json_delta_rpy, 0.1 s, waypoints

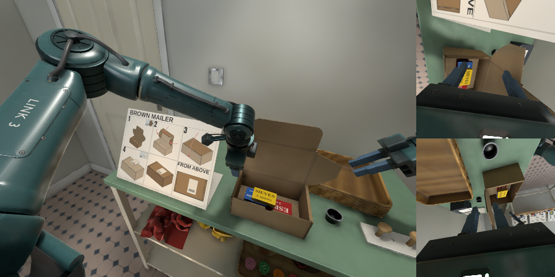R 609 -222 197, 2 70 -71, -100 1 -1, 32. L 534 100 179, 49 3 -87, 87 0 49, 80. Base. Camera 113 35 508, 79 33 -51, 38 -92 0

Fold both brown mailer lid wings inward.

{"right": {"position": {"x": 0.1, "y": -0.1, "z": -0.4}}, "left": {"position": {"x": 15.1, "y": 27.0, "z": 14.5}, "rotation": {"roll": 0.1, "pitch": -0.6, "yaw": 0.0}}, "base": {"forward": 0.3, "left": 0.4, "turn_left": 0.0}}
